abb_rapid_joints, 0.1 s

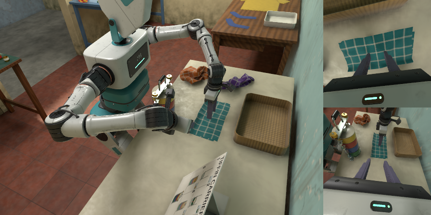R joints 123 69 -113 92 -39 76 -65, 467 -256 229, 8 70 -71, 99 -11 0, 50. L joints 103 10 -113 75 108 -74 55, 516 36 36, 0 0 -100, -8 -100 0, 51. Torso joints 285. Base. Camera 661 -837 855, -33 67 -66, 92 39 -6
T_ROB_R: MoveAbsJ [122.7,69.4,-113.3,92.0,-38.7,76.2,-65.0], vmax, fine, tool0;
T_ROB_R: g_MoveTo 50.2;
T_ROB_L: MoveAbsJ [102.8,9.9,-112.7,74.7,108.1,-74.3,55.0], vmax, fine, tool0;
T_ROB_L: g_MoveTo 51.5;
Set_torso [285.1];
Set_base [0.0,0.0,0.0];

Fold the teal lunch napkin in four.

T_ROB_R: MoveAbsJ [122.6,69.4,-113.4,92.0,-38.7,76.1,-65.1], vmax, fine, tool0;
T_ROB_L: MoveAbsJ [102.1,9.8,-114.1,75.3,107.9,-72.5,55.5], vmax, fine, tool0;
T_ROB_L: g_MoveTo 50.3;
